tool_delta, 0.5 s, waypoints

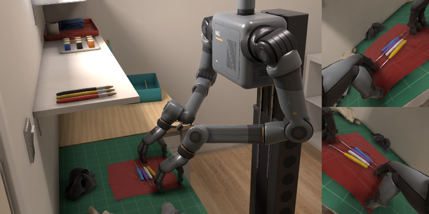R -73 783 1353, 2 100 2, -95 2 -30, 72, tips 17 2 124, 28 90 125, 6 91 125, -17 91 121. L -11 784 1151, 0 100 1, 98 0 21, 54, tips 17 -12 123, 27 -82 124, 6 -82 124, -16 -82 121. Base. Camera 1581, -2 38 93, 100 6 0

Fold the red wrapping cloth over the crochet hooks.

R500500504500500500496t500504500i500497500m500498500r500495500 L500500503500500500497t500498500i500502500m500501500r500501500 B500500500
